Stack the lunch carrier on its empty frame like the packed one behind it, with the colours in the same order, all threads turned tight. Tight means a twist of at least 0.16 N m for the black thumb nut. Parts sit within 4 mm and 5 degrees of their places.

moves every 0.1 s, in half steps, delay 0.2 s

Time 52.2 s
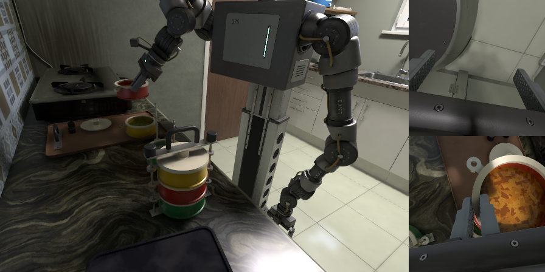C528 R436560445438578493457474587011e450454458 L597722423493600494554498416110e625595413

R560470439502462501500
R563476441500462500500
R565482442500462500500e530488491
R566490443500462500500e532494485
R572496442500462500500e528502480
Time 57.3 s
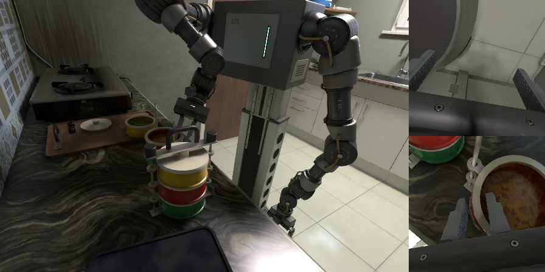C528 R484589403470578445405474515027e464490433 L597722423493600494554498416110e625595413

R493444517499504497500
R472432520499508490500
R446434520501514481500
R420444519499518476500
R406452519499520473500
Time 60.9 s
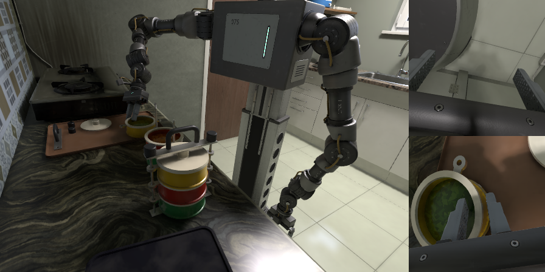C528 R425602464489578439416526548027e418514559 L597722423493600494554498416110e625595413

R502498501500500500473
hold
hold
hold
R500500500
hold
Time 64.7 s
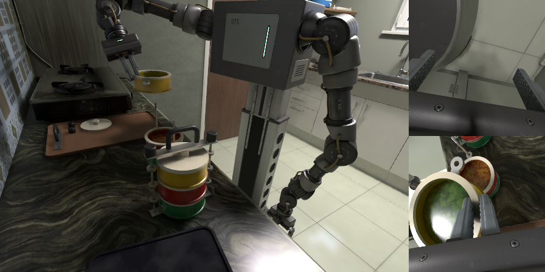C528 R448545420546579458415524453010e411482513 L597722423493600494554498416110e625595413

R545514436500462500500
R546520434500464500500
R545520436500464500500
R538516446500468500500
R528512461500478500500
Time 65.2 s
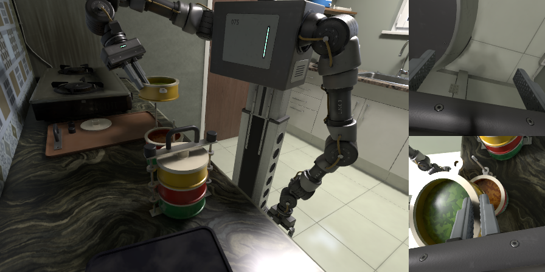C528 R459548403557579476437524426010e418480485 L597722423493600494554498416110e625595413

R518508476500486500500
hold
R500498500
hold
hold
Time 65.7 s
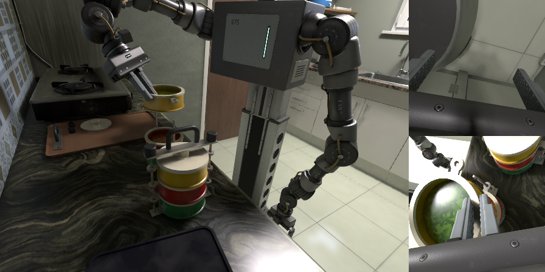C528 R466551393560579488452523415010e427480468 L597722423493600494554498416110e625595413

R498518503503504499500
R497538505504506498500
R497550505504504498500
R495548504503502499500
R499538502
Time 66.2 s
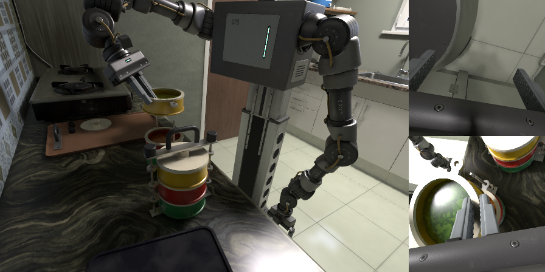C528 R465555394560579487450524417010e426483468 L597722423493600494554498416110e625595413

R502526501
R502518501
R501516503
hold
R500502500
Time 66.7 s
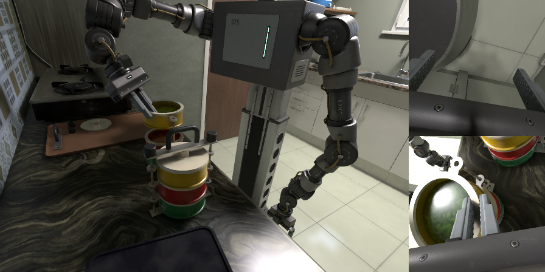C528 R465565394560579487449525417010e425489467 L597722423493600494554498416110e625595413

hold
hold
hold
hold
R501496503
hold
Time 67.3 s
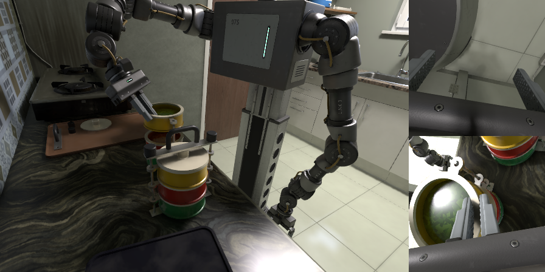C528 R465567394560579487449525418010e425490467 L597722423493600494554498416110e625595413

hold
hold
R500518500500502500500
R500536500
R502542501
R500536500
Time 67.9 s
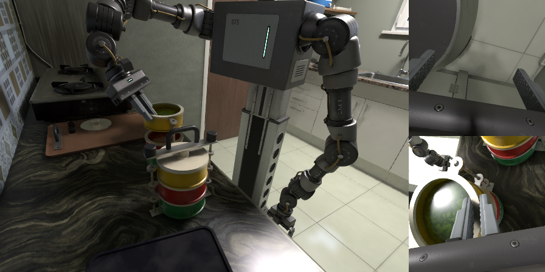C528 R465568394560579486449524418010e425490467 L597722423493600494554498416110e625595413

R500526500500500500500
R502518501
R502508501
hold
R499498502
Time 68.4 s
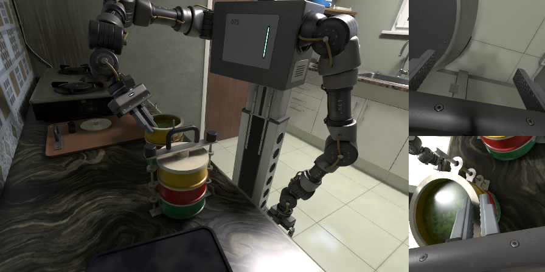C528 R465577394559579486448524418010e425496466 L597722423493600494554498416110e625595413

hold
R500500500500500500517
hold
hold
hold
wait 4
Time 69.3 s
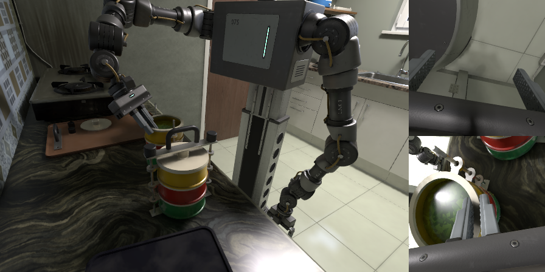C528 R465578394560579485448524418010e425497466 L597722423493600494554498416110e625595413

R499496502
R493476503
R483456508500504500500
R461458522499516502500
R439474538498530506500
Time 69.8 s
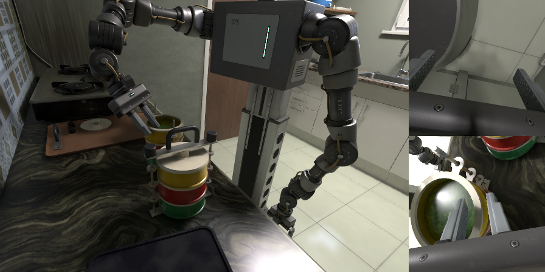C528 R464576394560579486448524418027e424495466 L597722423493600494554498416110e625595413

R421498551497544508500
R415520559496550507500e451514614
R414530561497552505500e458522614
R417530560497552508500e470520607
R417530563497552508500
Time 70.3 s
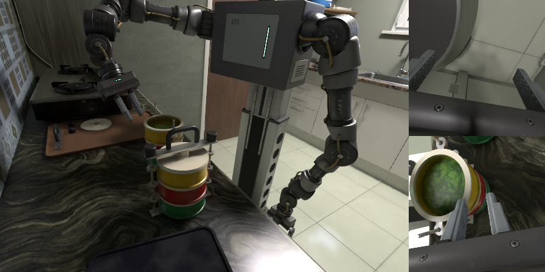C528 R448572405548581467425519437027e414493488 L597722423493600494554498416110e625595413

R415530566497554508519
R416530569497554508500
R419530571497554508500
R420532574497554508500
R423528576497552508500e508516582
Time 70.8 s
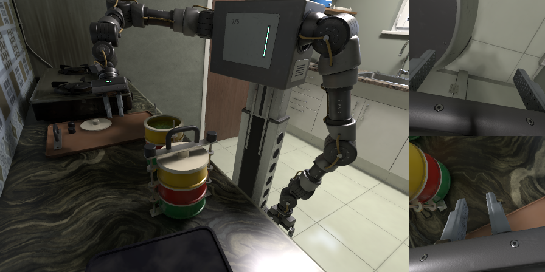C528 R425580422521582447403512481028e408500517 L597722423493600494554498416110e624595414

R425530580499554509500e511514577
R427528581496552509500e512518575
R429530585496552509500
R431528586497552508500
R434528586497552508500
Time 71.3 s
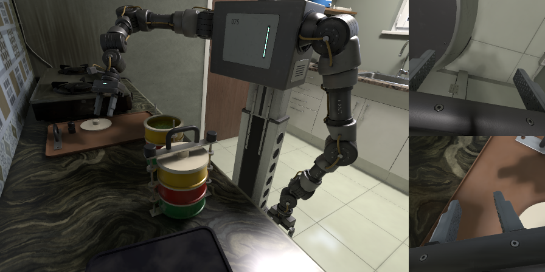C528 R404588444486581443405505530046e411505540 L597722423493600494554498416110e625595413

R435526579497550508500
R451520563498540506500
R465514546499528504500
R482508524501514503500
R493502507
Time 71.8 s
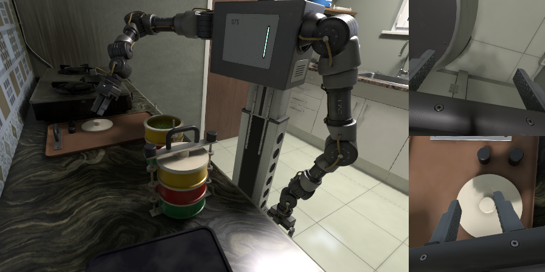C528 R389595464459578453425501566046e415510554 L597722423493600494554498416110e625595413

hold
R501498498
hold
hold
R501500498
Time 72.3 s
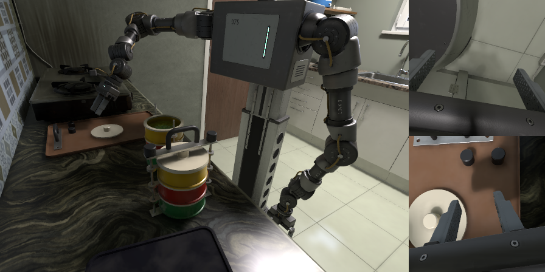C528 R385596468454577457432500573046e416511555 L597722423493600494554498416110e625595413

hold
R501500498
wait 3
R520500484500496500500e493492486
R541500467500490500500e491496475
R561500452500484500500e487500465
R573500445501480498500e486504460
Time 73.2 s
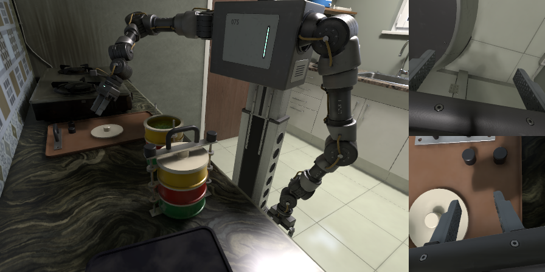C528 R387596467454577456431500572046e415510553 L597722423493600494554498416110e625595413

R564498451501482498500e488502461
R545500465500488500500
R524502482500494500500
hold
hold
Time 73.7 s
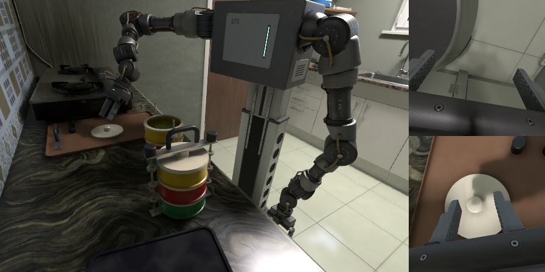C528 R402596454461578450421500561046e412511544 L597722423493600494554498416110e625595414

hold
hold
R498514496
R494530494
R493538493500498500500
R494538491
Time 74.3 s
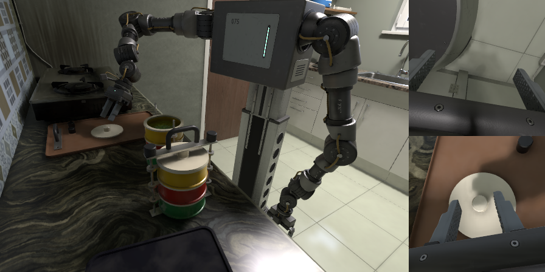C528 R403597453462578450421500561046e412511543 L597722423493600494554498416110e625595414

R496532492
R496526495
R497516498
hold
hold
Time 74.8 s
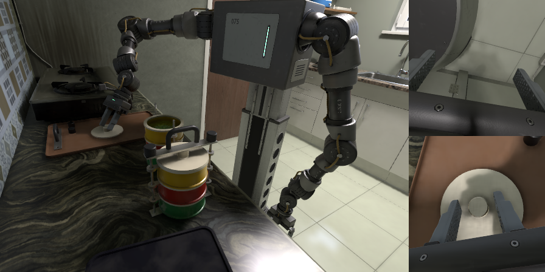C528 R401606451462578450420500560046e411517539 L597722423493600494554498416110e625595414

hold
R500498500500500500460
R500498500500500500460
R500500500500500500460
R500500500500500500460
R500500500500500500472
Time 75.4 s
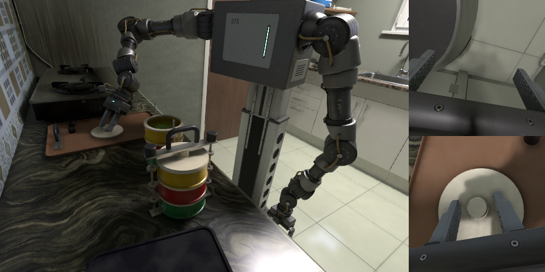C528 R401607451462578450420500560042e411517539 L597722423493600494554498416110e625595414

hold
R500490500
R500470500
R501454498
R503452499
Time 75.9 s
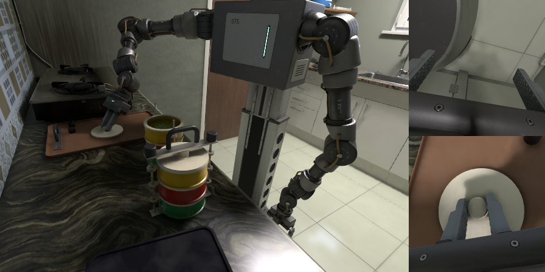C528 R401606451462578450420500560027e411517539 L597722423493600494554498416110e625595414

R502464501
R500482500
hold
hold
hold
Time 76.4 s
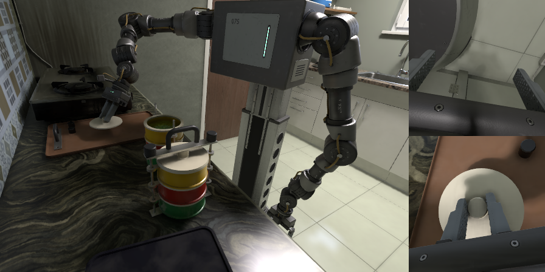C528 R401597451462578450420500560027e411512542 L597722423493600494554498416110e625595414

R516484487500498500500e493486486
R535466473500494500500
R554446459500490500500
R564434451500488500500
R570430445502488501500
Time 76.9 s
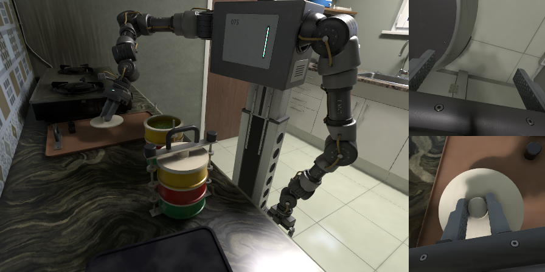C528 R405593449464578449419500558027e411510539 L597722423493600493554498416110e625595413

R571430444502488501500e495438410
R570430445500488500500e500430409
R573428445500488500500
R571430447500488500500
R573430445500486500500
